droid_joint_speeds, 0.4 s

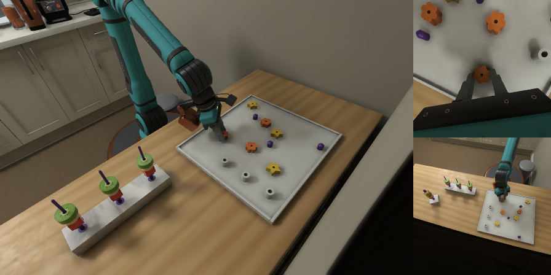R joints 0 -12 125 17 53 129, 564 55 27, 25 23 -94, 68 -73 0, 36. Camera 974 -306 540, -58 42 -70, 63 77 -6

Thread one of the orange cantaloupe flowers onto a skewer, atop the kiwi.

[0.04, -0.08, -0.23, -0.06, 0.26, 0.20, 0.69]
